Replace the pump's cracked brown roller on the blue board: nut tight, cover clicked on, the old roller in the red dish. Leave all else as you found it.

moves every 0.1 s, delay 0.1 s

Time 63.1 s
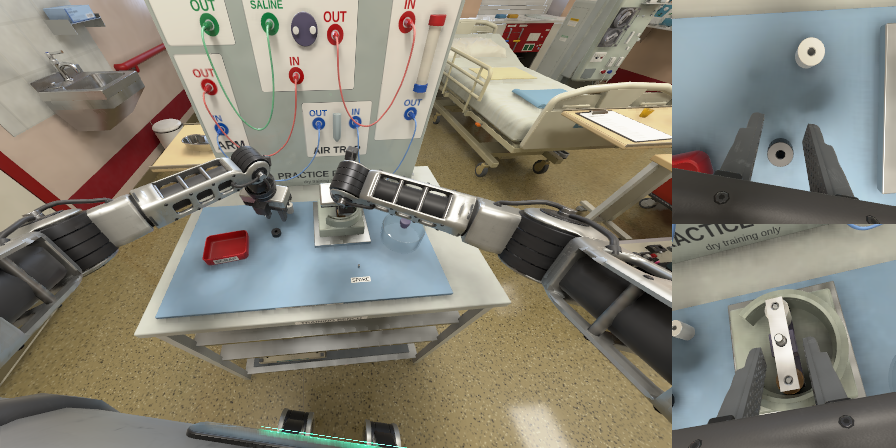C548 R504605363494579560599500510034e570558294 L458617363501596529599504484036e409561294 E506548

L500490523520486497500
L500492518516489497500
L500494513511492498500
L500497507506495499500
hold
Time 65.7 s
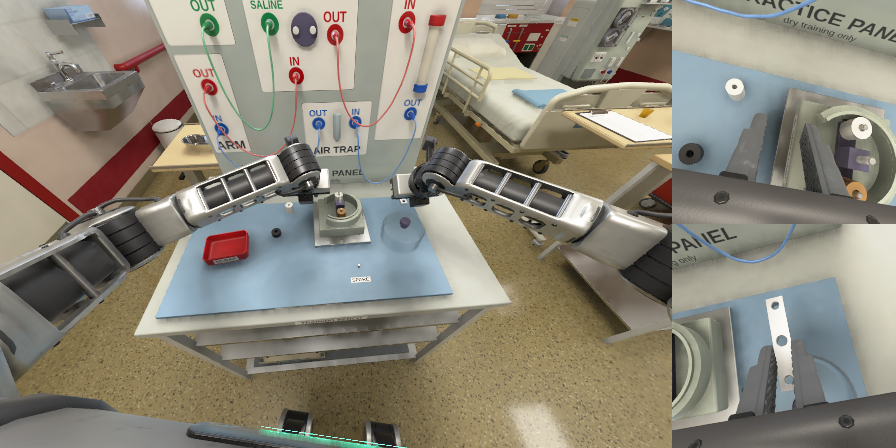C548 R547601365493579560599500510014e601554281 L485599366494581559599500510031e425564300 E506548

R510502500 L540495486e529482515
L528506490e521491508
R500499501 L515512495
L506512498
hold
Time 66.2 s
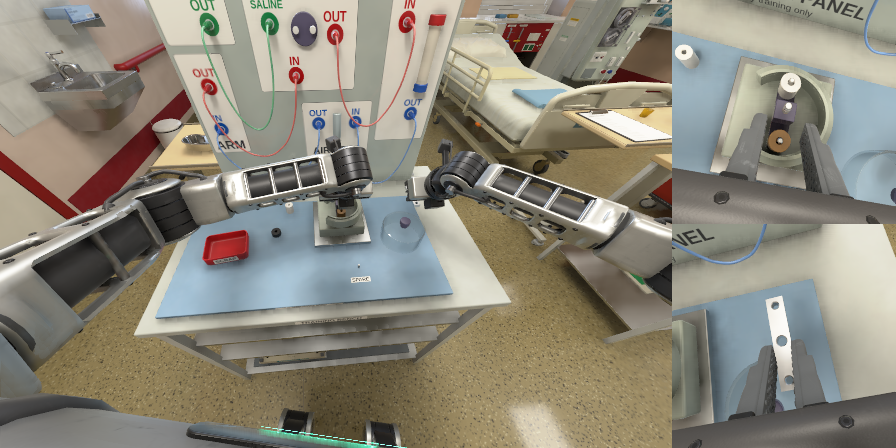C548 R554602366494579560599500510014e605553278 L504598360494581559599500510031e438557307 E506548

L500502500
hold
hold
L499505500
L499511500
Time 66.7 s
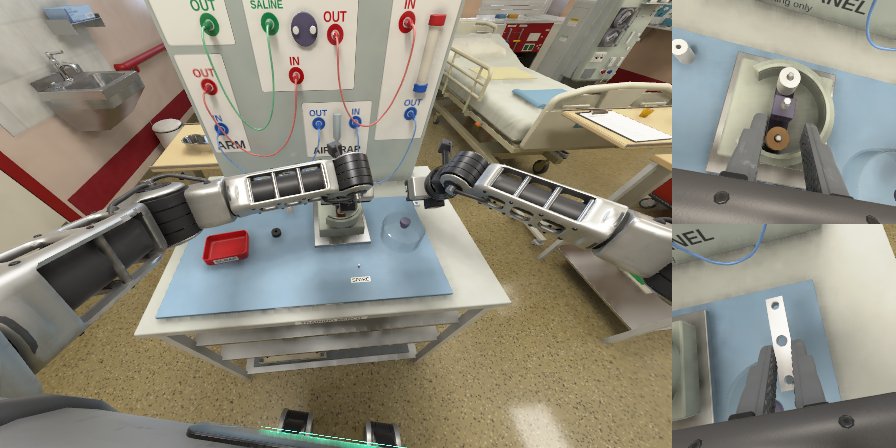C548 R554602366494579560599500510014e605553278 L505600359494581559599500510031e439558306 E506548

L499516500
L500516500
L500514500e501502499
L500510500e500498501
L500505500
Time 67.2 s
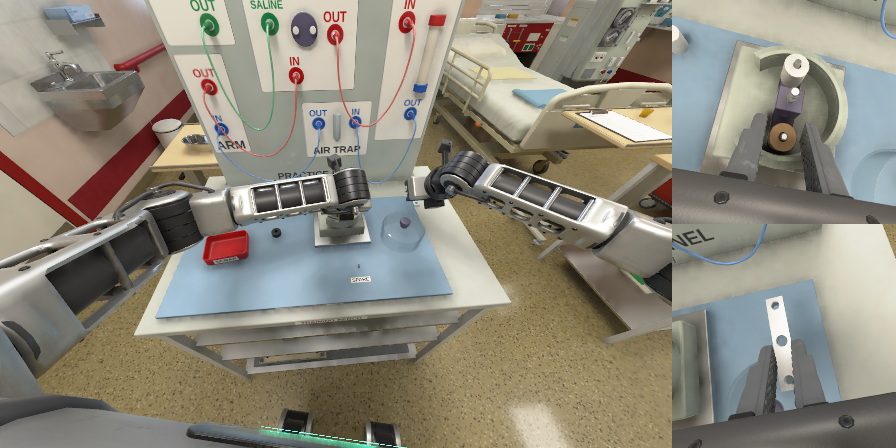C548 R554602366494579560599500510014e605553278 L504607359494581559599500510031e439560305 E506548

hold
hold
L500500500500500500469
hold
hold
hold
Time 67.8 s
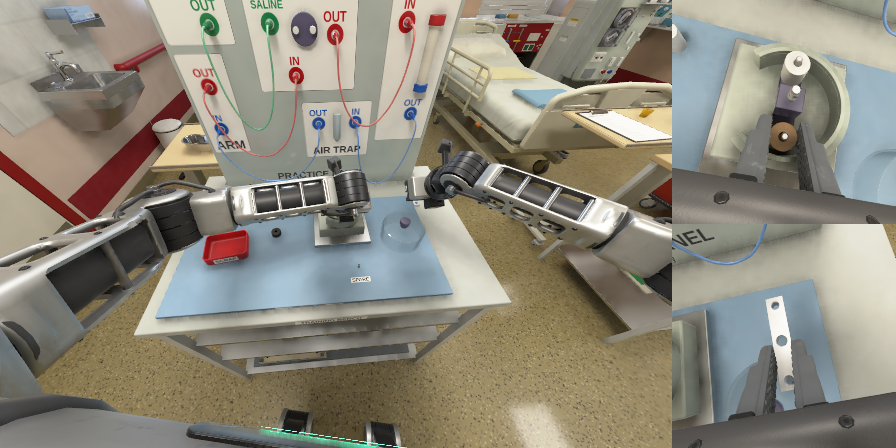C548 R554602366494579560599500510014e605553278 L504608359494581559599500510023e439560305 E506548

L500499500
L500494500
L500487500
L500478500
L499471500
L497467499
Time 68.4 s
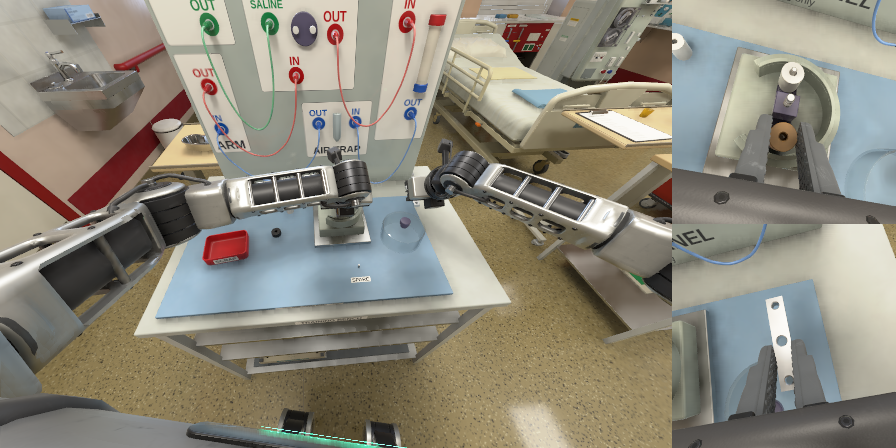C548 R554602366494579560599500510014e605553278 L504601359494581559599500510023e438558306 E506548

L491467499
L479478496
L465492492500499500500
L452505490500498500500
L444514488500497500500
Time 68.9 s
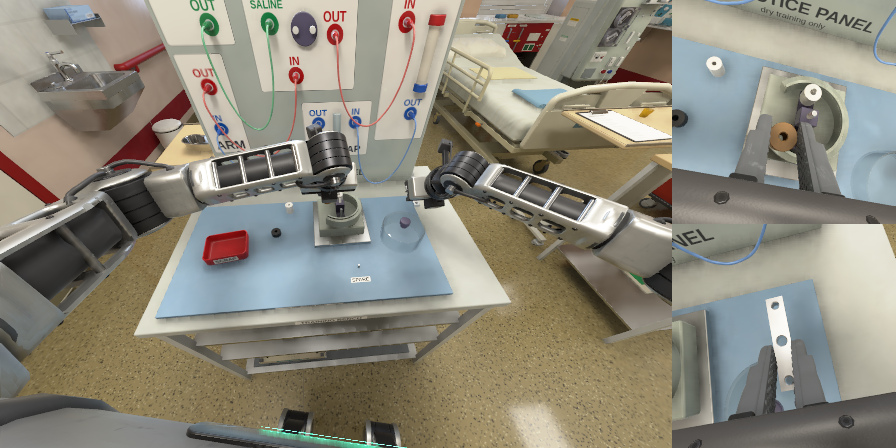C548 R554602366494579560599500510014e605553278 L493590357494581559599500511023e429552307 E506548

L442518487500497501500
L442518487499497501500
L442518488
L441517488500498500500e453491465
L441517487500497500500e457487463
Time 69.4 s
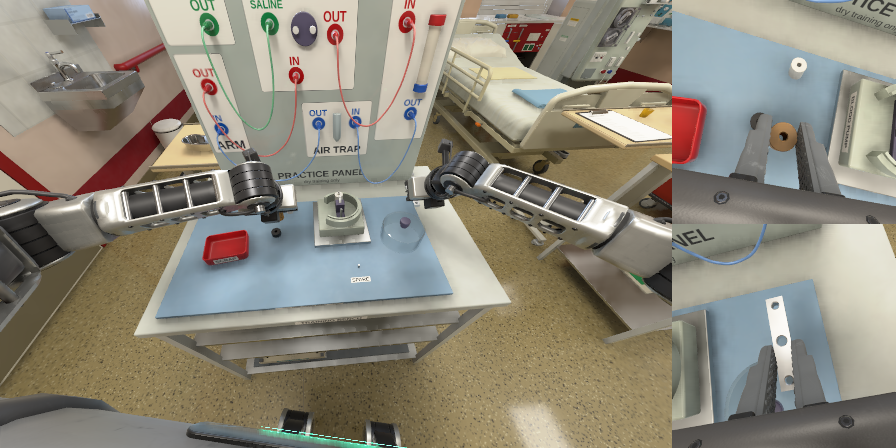C548 R554602366494579560599500510014e605553278 L461599350491581558599500515023e402554293 E506548

L442518487500497500500
L443518487500498500500
L446516488500498500500
L456513490500498500500
L468510493
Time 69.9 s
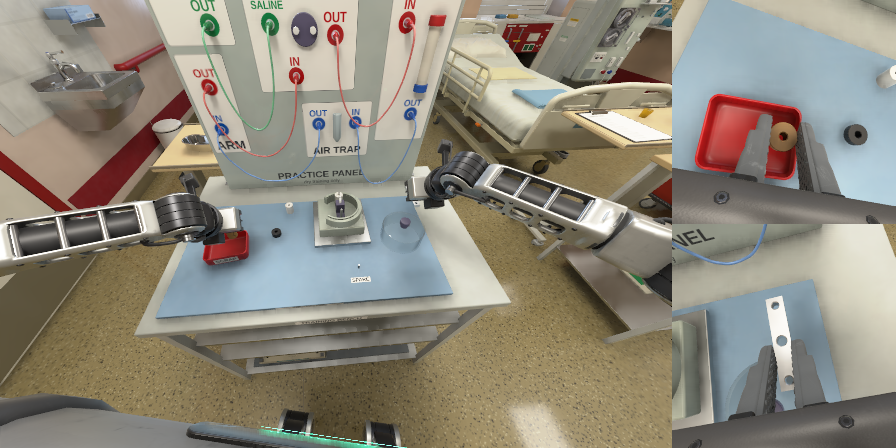C548 R554602366494579560599500510014e605553278 L431609343488581558598500520023e382546272 E506548

R500500500 L482505496
hold
hold
hold
hold
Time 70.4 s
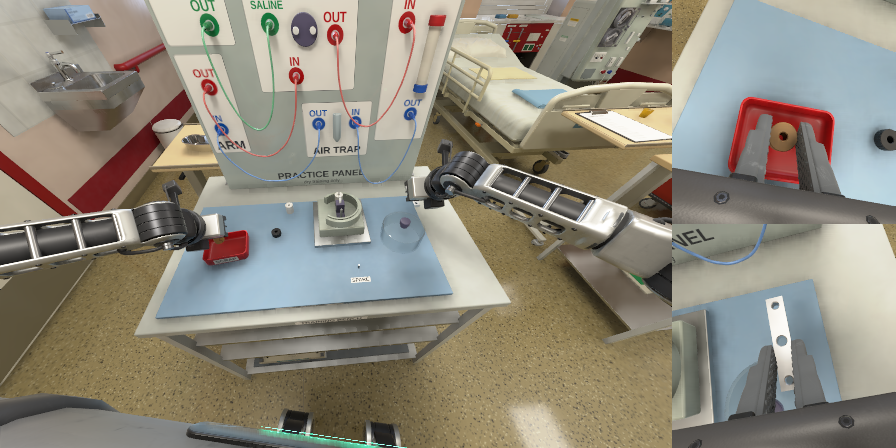C548 R554603366494579560599500510014e605553278 L424611341488581558598500520023e378543265 E506548

hold
L501508501
L502516501500499500500
L502522501
L501523500
L501518500
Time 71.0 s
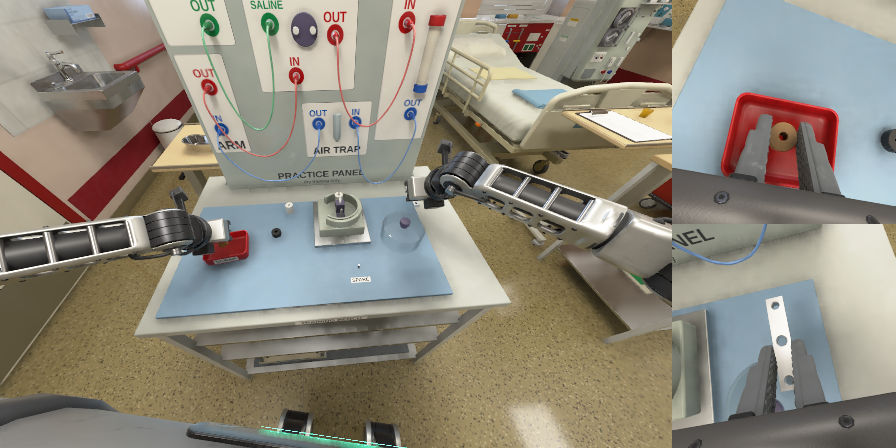C548 R554602366494579560599500510014e605553278 L425616342487581558598500521023e380546267 E506548

L500512500
L500506500
hold
hold
L500502499499500500517
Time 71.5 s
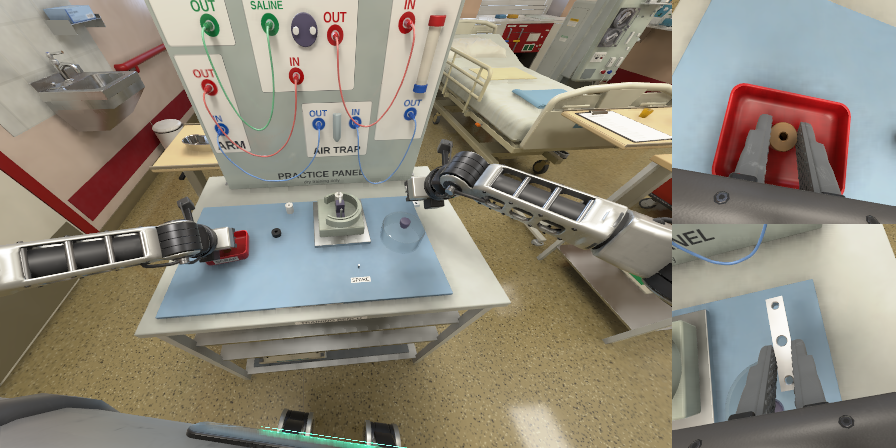C548 R554602366494579560599500510014e604553278 L425622342487580558598500521023e381549268 E506548

hold
hold
hold
L500495500
L500489500
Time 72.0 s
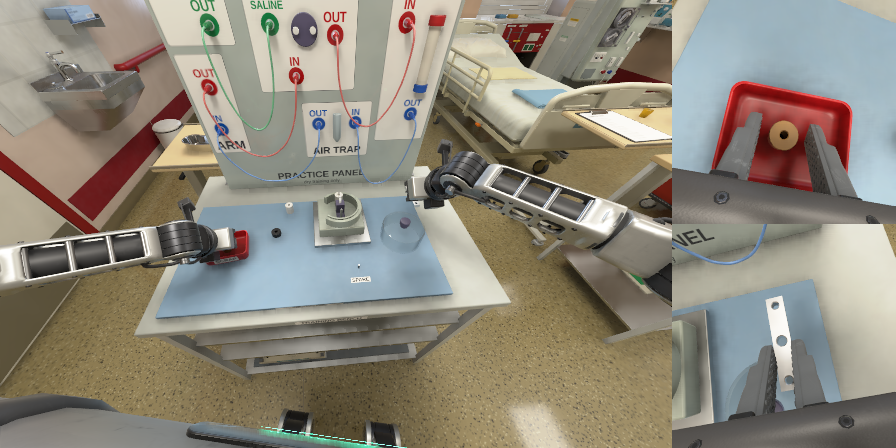C548 R554602366494579560599500510014e605553278 L425622342487581557598500521040e381549268 E506548

L501481502500501500500
L504474504e497488501
L511475511500502500500
L520482520500505500500
L530492529500507500500
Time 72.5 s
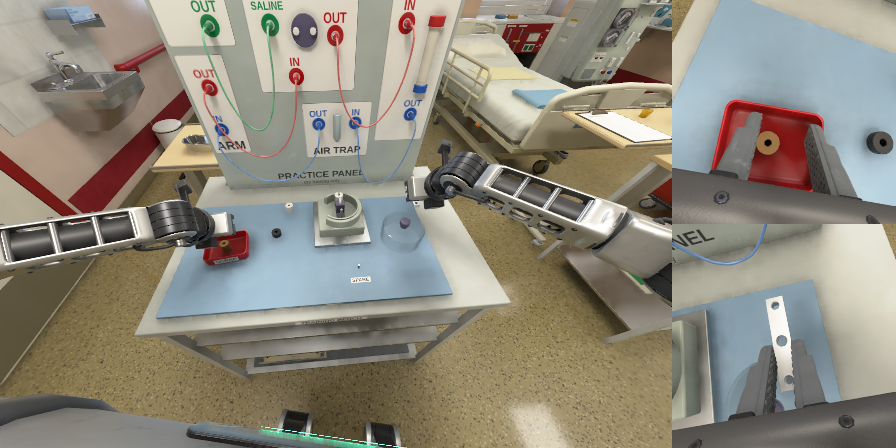C548 R554603366494579561599500510014e604553278 L428611345489581558598500519040e380545269 E506548

L537500536500508500500
L541505540500509500500
L542506541501509500500
L542506539501509500500e534509533
L540505538500509500500
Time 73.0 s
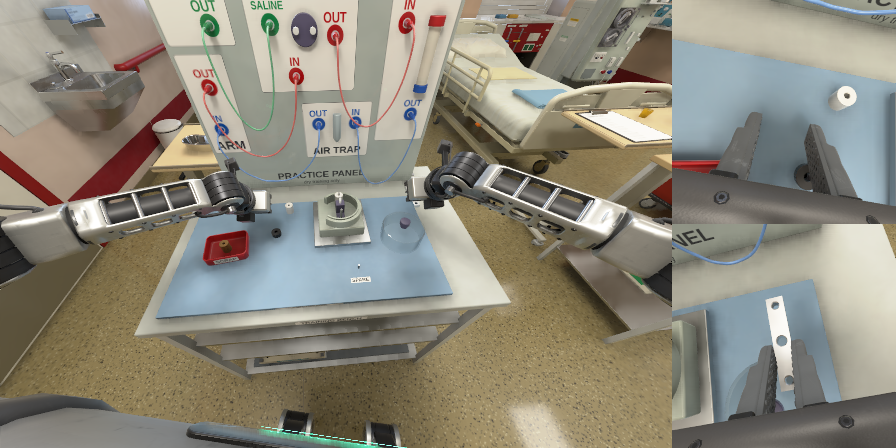C548 R554603366494579560599500510014e604553278 L449612366498581559600500503040e394553285 E506548

L535504533500508500500
L527504525501506499500
L516503516501504499500
L506501507500502500500
hold
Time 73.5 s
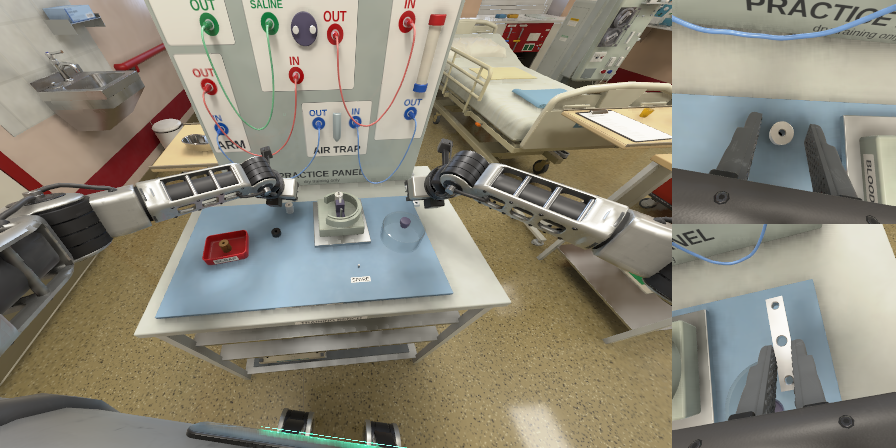C548 R554602366494579560599500510014e605553278 L463614379505581559600500491040e410555297 E506548

L500500500
hold
L500503501
L501508502
L501513502
L500516502
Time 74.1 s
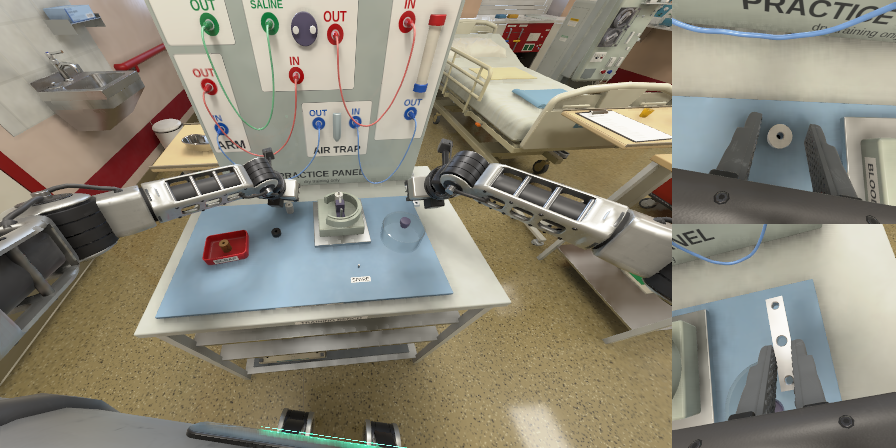C548 R554602366494579560599500510014e605553278 L464616380505581558600500491040e411556298 E506548

L500516501
L500513500
L501508500
L500503500
hold
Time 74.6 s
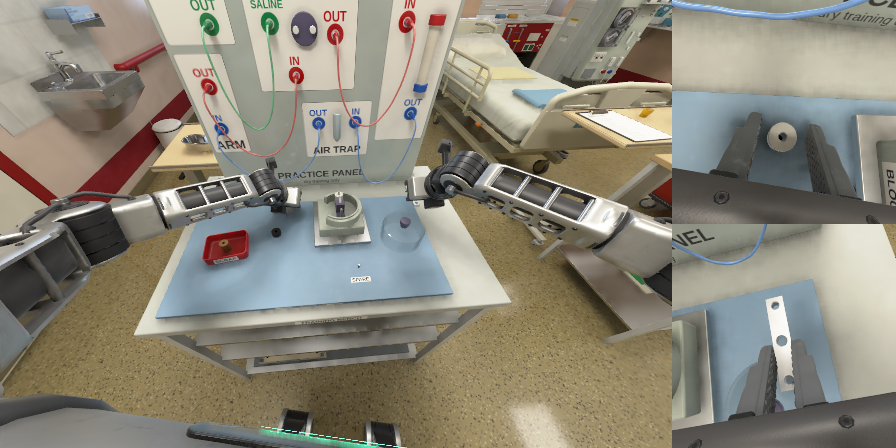C548 R554602366494579560599500510014e605553278 L464623381505581559600500491040e413559298 E506548

hold
L500500500500500500460
hold
hold
hold
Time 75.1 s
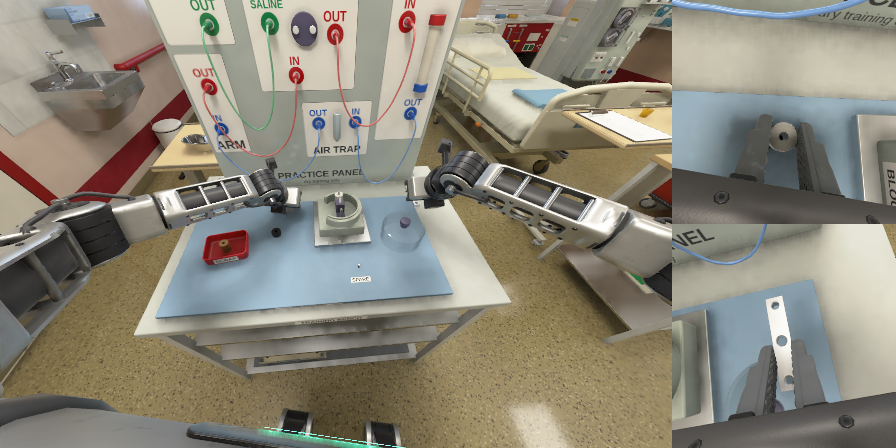C548 R554602366494579560599500510014e605553278 L464623381505581559600500491023e413559298 E506548

L500496500
L500490500
L502480499
L506470497501499500500
L515465493500498500500
L525466487500497500500
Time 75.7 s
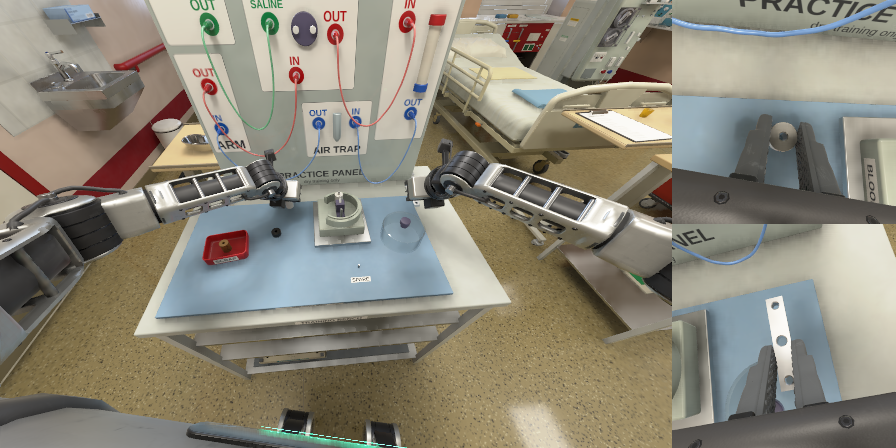C548 R554602366494579560599500510014e605553278 L465614380505581559600500492023e412556298 E506548

L535469482500495500500e514490511
L541471479500494500500
L544472477500494500500
L545472476500494500500
L543474478500494500500
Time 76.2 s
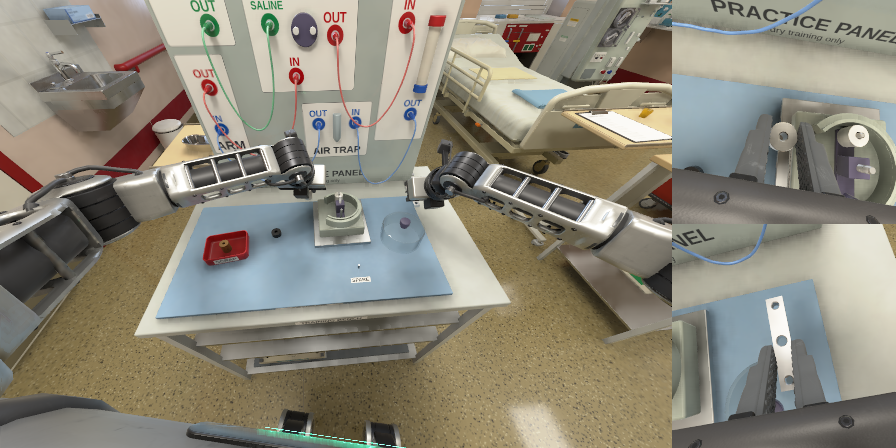C548 R554603366494579560599500510014e604553278 L484598370500581559600500500023e420552304 E506548

L540478479500495500500
L533489483500496500500
L523504488500497500500
L512516493499498500500
L505520498
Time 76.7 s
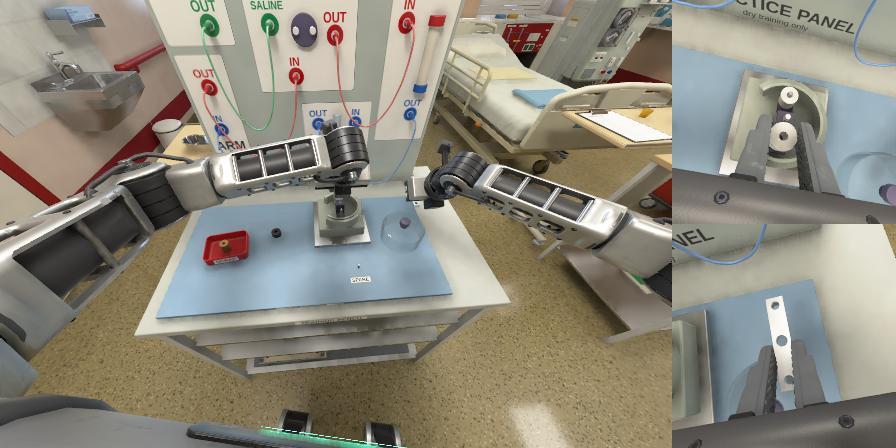C548 R554603366494579560599500510014e604553278 L503590360494580559600500509023e437551309 E506548

L501516500
hold
hold
hold
L501502500
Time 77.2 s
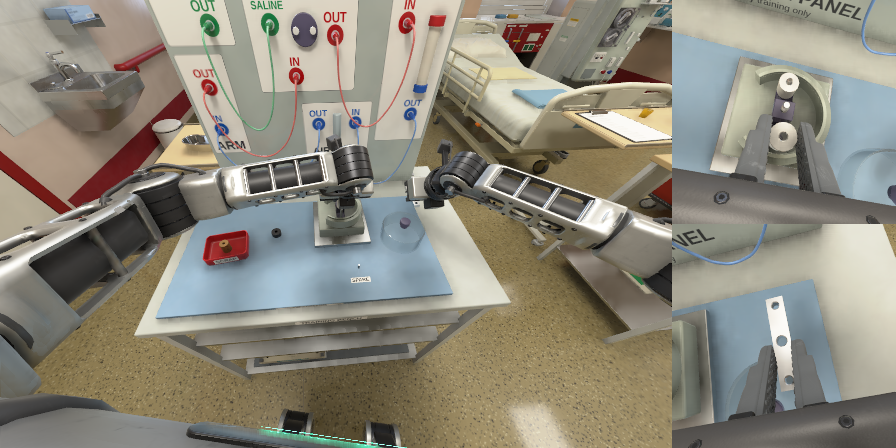C548 R554603366494579560599500510014e605553278 L504596359494581559600500510023e438554308 E506548

L501504500
L500507500
L500509500
L500512500
L500514500
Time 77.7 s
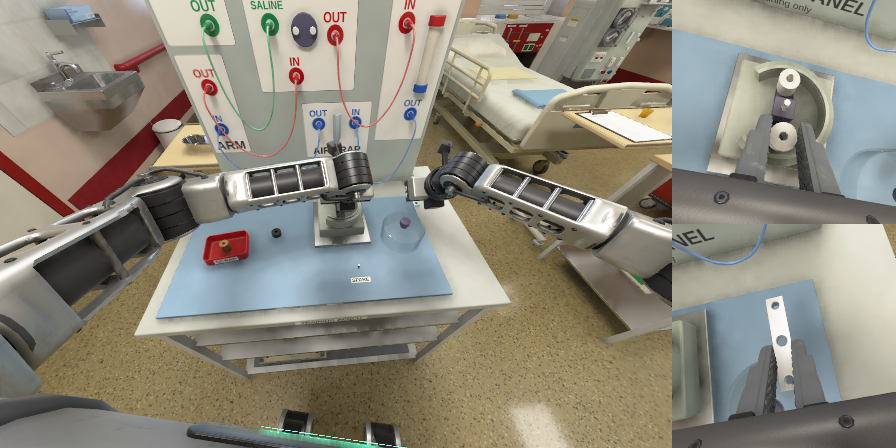C548 R554603366494579560599500510014e605553278 L505600359494581559600500510023e438556307 E506548

L500516500
L500516500
L500515500
L500513500
L500507500
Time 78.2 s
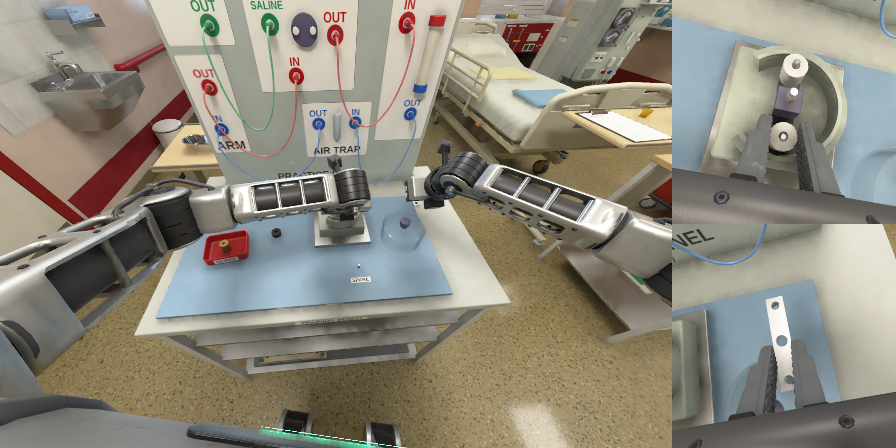C548 R554603366494579560599500510014e605553278 L504608359494581559600500510023e439559306 E506548

hold
L500501500500500500500
hold
L500502500500500500510
L500502500500500500508
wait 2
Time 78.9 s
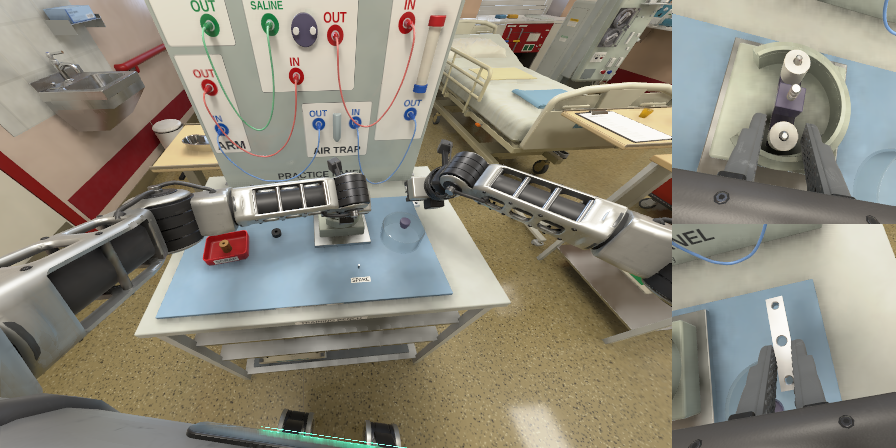C548 R554603366494579560599500510014e605553278 L504609359494581559600500510033e439560305 E506548

L500498500
L500492500
L500485500
L500474500
L499466500
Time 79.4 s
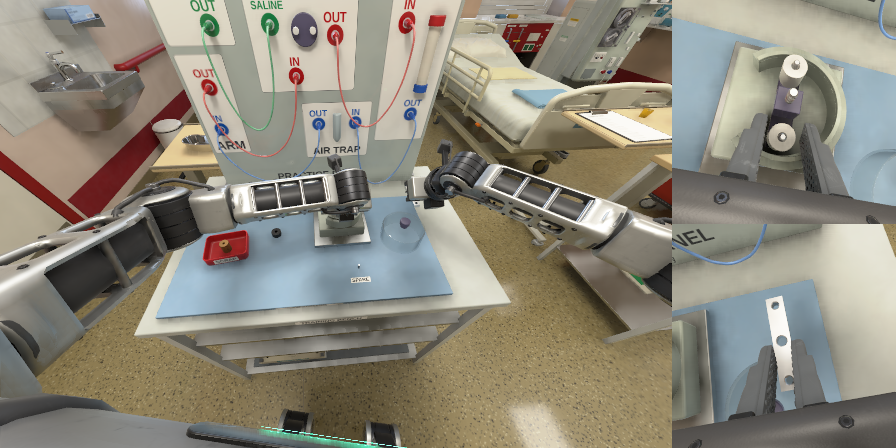C548 R554603366494579560599500510014e604553278 L505606359494581559600500510031e439559306 E506548

L494468499498502500500
L487476499495504501500
L476493498490507502500
R498500500 L466511496486510502500
R487499499 L458524496484512502500
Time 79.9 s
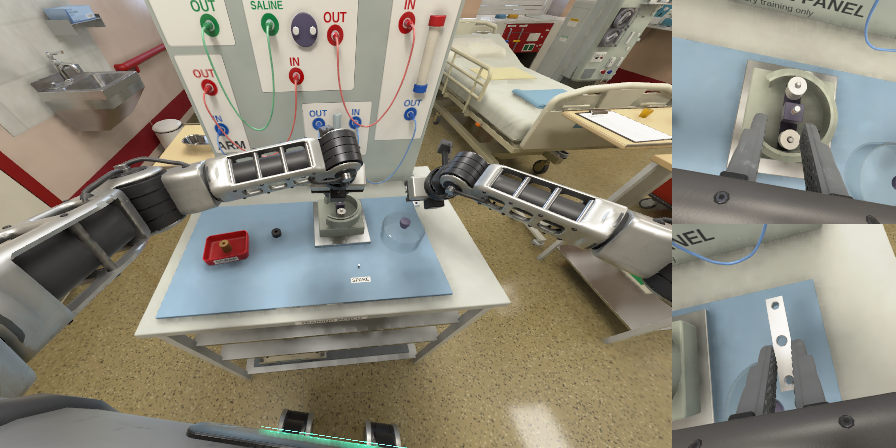C548 R554603366494579560599500510014e604553278 L499593359497585553600502504031e432552308 E506548

R474497498 L454530495482513503500
R459496498 L452532494481513503500
R449495498e471501521 L452531494482513503500
R443494497 L453531495482513502500
R442493497 L456528495483513502500
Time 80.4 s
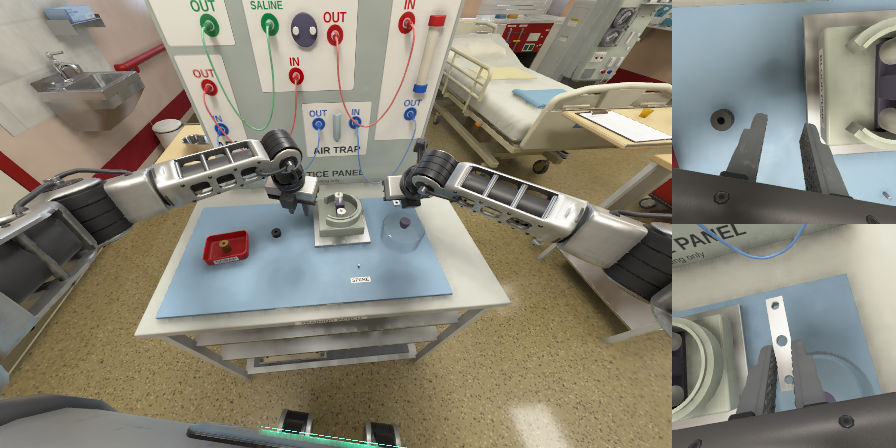C548 R537601365494579560599500510014e596555285 L474608356501597522598504479031e415553301 E506548

R442494497 L464522495487511502500
R445494497 L474516496490508502500
R455495497 L486508498
R468497498
R484498499 L500500500
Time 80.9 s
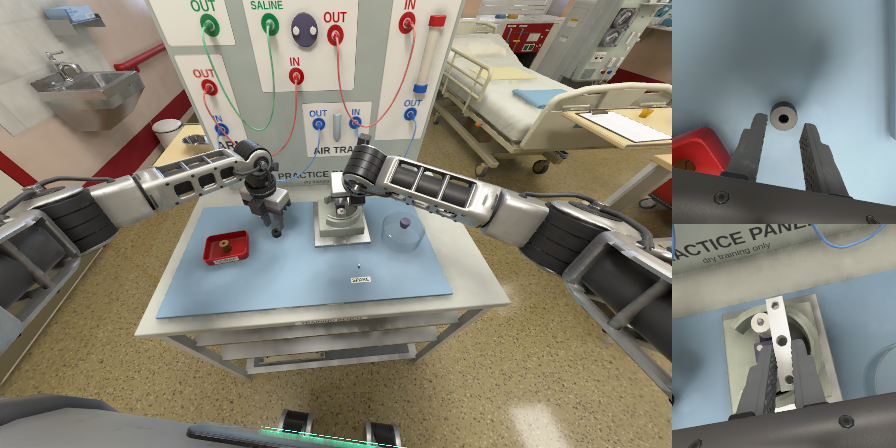C548 R508598363494580560599500510014e574555294 L458619354501600500593499463031e411554299 E506548

hold
hold
R500500500
L500501500500500500513
R500502500 L501505500
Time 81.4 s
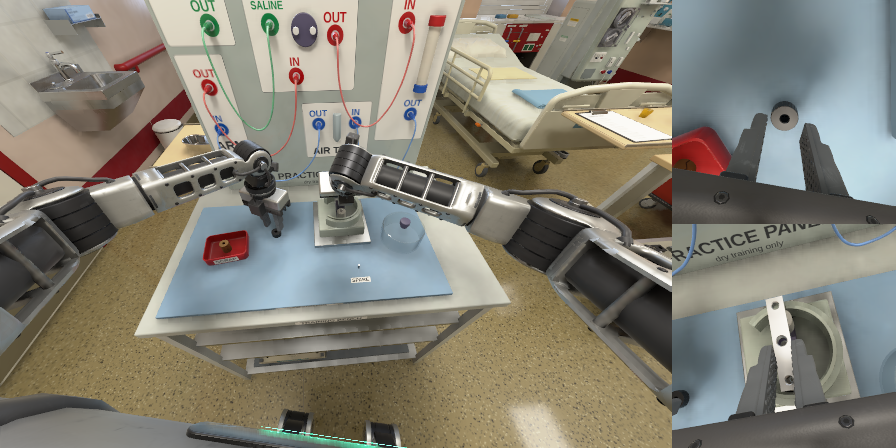C548 R503597363494579560599500510014e570555295 L457619354500600500593500463031e411554299 E506548

R500505500 L501510500
R500508500 L500515500
R500510500 L500517500
R500512500 L500514500
R500513500 L501510500
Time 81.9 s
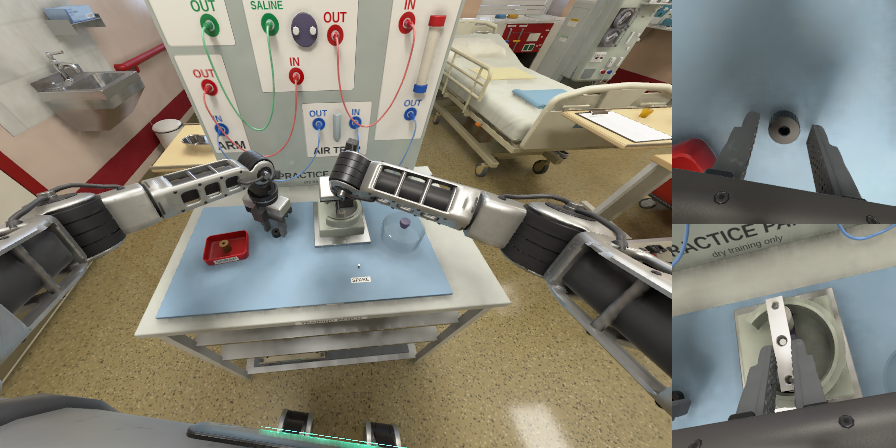C548 R503601363494579560599500510014e570557294 L458626354500600500593500463044e413556299 E506548

R500512500 L500506500
R500509500
R500505500
hold
hold
R500501500500500500519 L500500501499500500460
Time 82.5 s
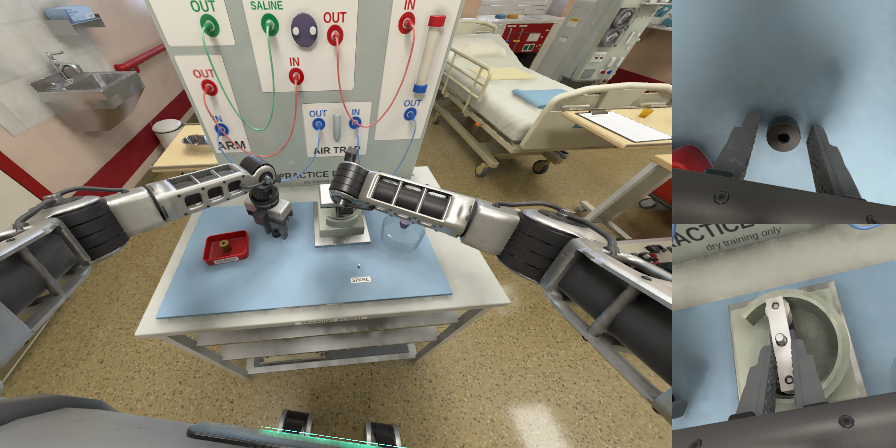C548 R503605363494579561599500510014e569559294 L458628354500600500593500463044e413558298 E506548

L500500501499500500460
L500500500500500500465
hold
R500495500 L500500500
R501488500
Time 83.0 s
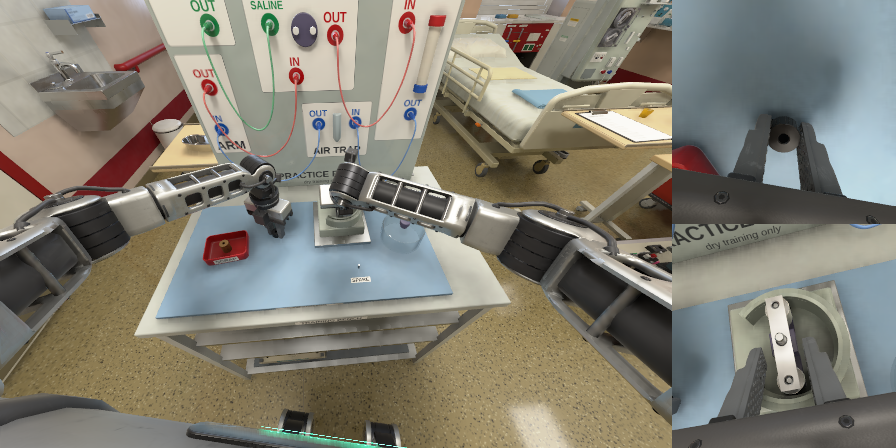C548 R503606363494579561599500510033e569559294 L458628354500600500593500463024e413557299 E506548

R506482499 L500496500
R516480497500499500500 L500489500
R530485496500497500500 L505480501500497500500
R545496494500495500500 L513473503500492500500
R555504492500494500500e553496479 L523470506500485500500
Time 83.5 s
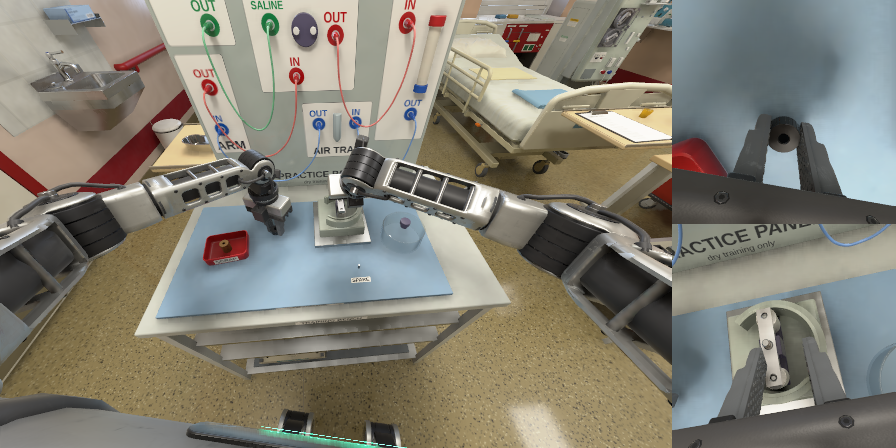C548 R511598362493579561599500512033e578556293 L458623354500600500594500465024e413556299 E506548

R560508491499494500500e553494474 L532470508500477501500
R560508492499494500500 L539472510500472500500
R559509491500494500500 L542473511500471500500
R552507492500495500500 L542474511500470500500
R541505494500496500500 L542473511500470500500
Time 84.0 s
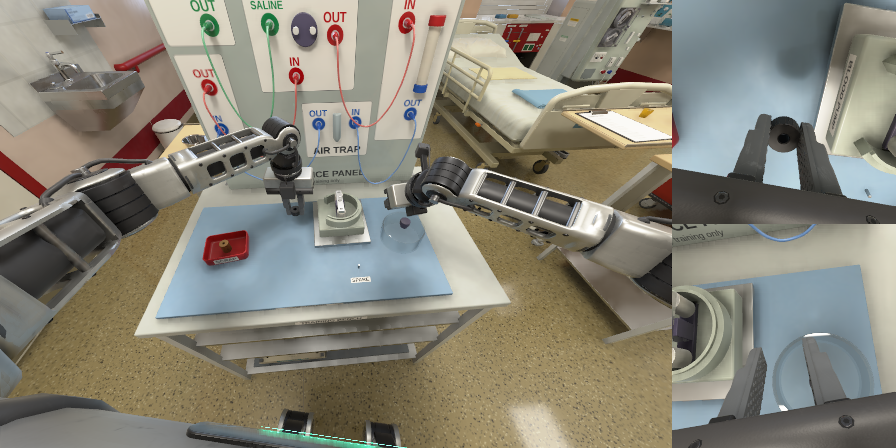C548 R542601357486579559597500523033e605553278 L476607359500600500600500506024e426551306 E506548

R525503497 L542473512500470500500
R511502499 L541474512500470500500
L537481510500473500500
L531491508501478500500
L521502506501485500500
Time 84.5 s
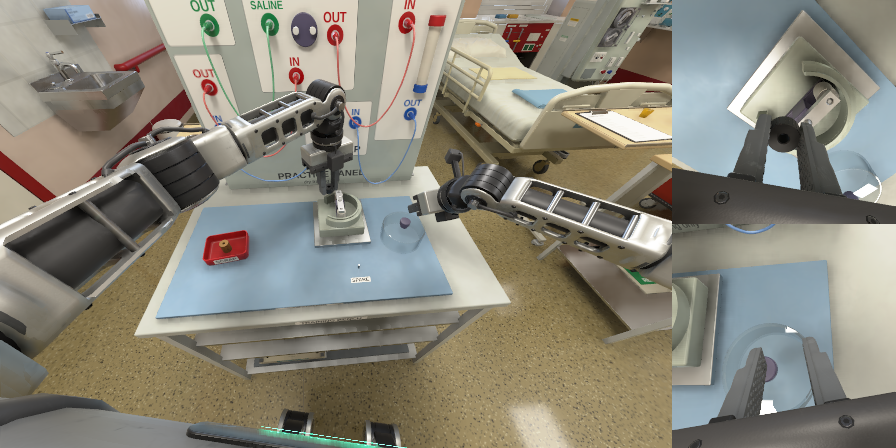C548 R554603356483579559596500527033e612552271 L498594365500600499582500558024e450543311 E506548

L511510503500492500500
L503512501500497500500
hold
hold
hold
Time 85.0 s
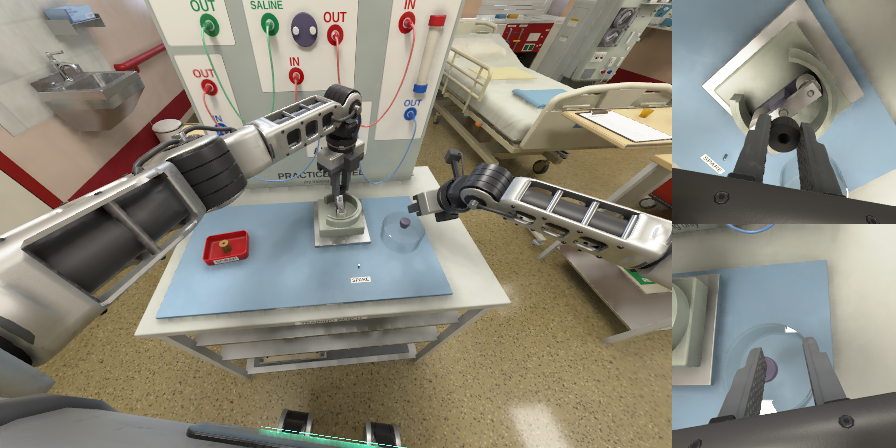C548 R554603356484579559596500527033e612552271 L504597366500600500572500569024e458543311 E506548

L500502500
L499505501
L499509501
L499511500
L500510500
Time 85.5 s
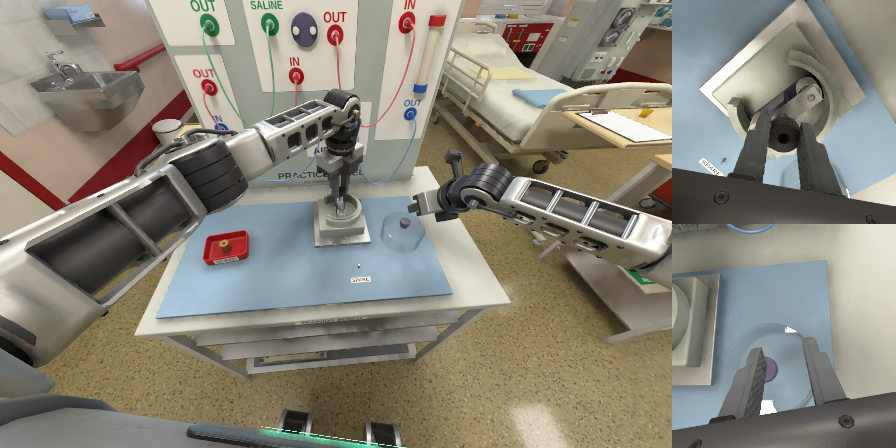C548 R554603356484579559596500527033e612552271 L504600366500600500572500569024e458544310 E506548

L500508500500504500500
L500505500500524500500
L500502500500547500500
L499501501500557500500
L499501500500559500500
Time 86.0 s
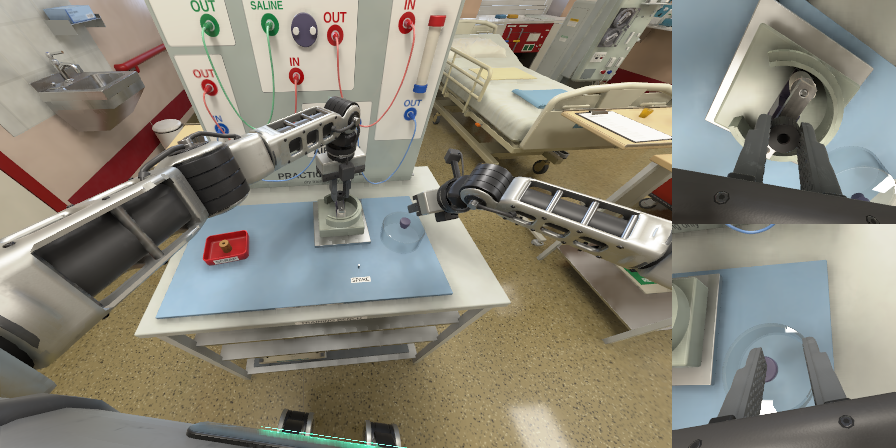C548 R554603356484579559596500527033e612552271 L504602366500600500596500529024e459544310 E506548

L499501500500560500500
L499501500500560500500
L499501500500559500500
L498501501500559500500
L498501501500560500500
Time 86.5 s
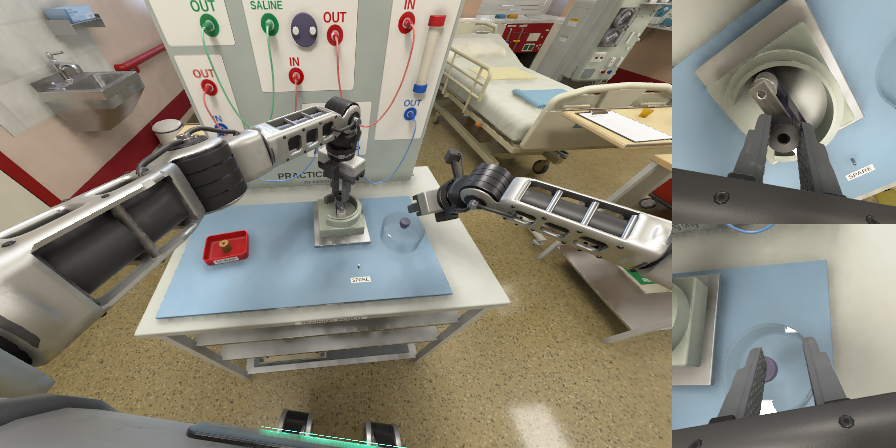C548 R554603356484579559596500527033e612552271 L504602366500600500569500427024e458543311 E506548

L498501501500560500500
L498501501500559500500
L498501501500559500500
L498501502500559500500
L498501502500560500500
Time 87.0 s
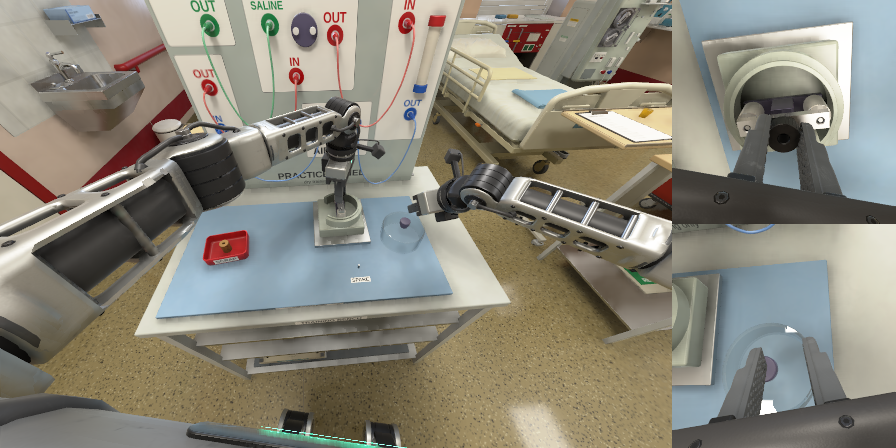C548 R554603356484579559596500527033e612552271 L504602366500600500465500406024e458542311 E506548

L498501502500560500500
L498501502500559500500
L498501502500559500500
L498501503500560500500
L498501503500560500500
